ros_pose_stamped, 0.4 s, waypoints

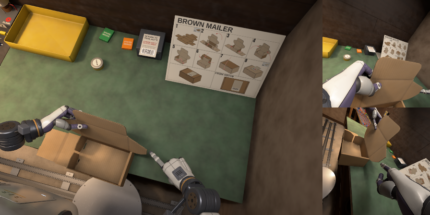R 270 -318 1003, 3 4 -100, 65 76 5, 0, tips 27 83 88, 33 143 98, 5 40 64, -10 38 58, -21 38 55. L 351 15 1077, 2 -84 -54, -100 -4 2, 0, tips 16 -40 124, 21 -52 126, 4 -51 125, -12 -50 122, -27 -50 109. Base. Camera 208 -292 1871, 32 7 -94, 25 -97 1
right_pose: {position: {x: 0.2695, y: -0.3181, z: 1.0034}, orientation: {x: 0.347, y: 0.937, z: 0.024, w: 0.007}}
right_gripper: {position: 0.0000}
right_thumb: {thumb_x: 0.0266, thumb_y: 0.0834, thumb_z: 0.0877}
right_index: {index_x: 0.0332, index_y: 0.1429, index_z: 0.0975}
right_middle: {middle_x: 0.0052, middle_y: 0.0401, middle_z: 0.0641}
right_ring: {ring_x: -0.0102, ring_y: 0.0375, ring_z: 0.0582}
right_little: {little_x: -0.0212, little_y: 0.0376, little_z: 0.0546}
left_pose: {position: {x: 0.3512, y: 0.0148, z: 1.0769}, orientation: {x: 0.635, y: -0.606, z: 0.339, w: 0.338}}
left_gripper: {position: 0.0000}
left_thumb: {thumb_x: 0.0161, thumb_y: -0.0399, thumb_z: 0.1241}
left_index: {index_x: 0.0211, index_y: -0.0521, index_z: 0.1262}
left_middle: {middle_x: 0.0041, middle_y: -0.0510, middle_z: 0.1254}
left_ring: {ring_x: -0.0120, ring_y: -0.0498, ring_z: 0.1216}
left_little: {little_x: -0.0272, little_y: -0.0496, little_z: 0.1093}
base: {forward: 0.0000, left: 0.0000, turn_left: 0.000}

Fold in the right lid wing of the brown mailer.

right_pose: {position: {x: 0.3000, y: -0.3034, z: 0.9967}, orientation: {x: 0.460, y: 0.886, z: 0.048, w: 0.027}}
right_thumb: {thumb_x: 0.0269, thumb_y: 0.0833, thumb_z: 0.0877}
right_index: {index_x: 0.0272, index_y: 0.1465, index_z: 0.0945}
right_middle: {middle_x: 0.0053, middle_y: 0.0396, middle_z: 0.0645}
right_ring: {ring_x: -0.0103, ring_y: 0.0369, ring_z: 0.0588}
right_little: {little_x: -0.0202, little_y: 0.0373, little_z: 0.0551}
left_pose: {position: {x: 0.3664, y: 0.0135, z: 1.0813}, orientation: {x: 0.636, y: -0.606, z: 0.338, w: 0.338}}
left_thumb: {thumb_x: 0.0179, thumb_y: -0.0729, thumb_z: 0.1073}
left_index: {index_x: 0.0191, index_y: -0.0300, index_z: 0.1151}
left_middle: {middle_x: 0.0047, middle_y: -0.0452, middle_z: 0.1226}
left_ring: {ring_x: -0.0119, ring_y: -0.0464, ring_z: 0.1196}
left_little: {little_x: -0.0263, little_y: -0.0479, little_z: 0.1085}
base: {forward: 0.0000, left: 0.0001, turn_left: 0.000}
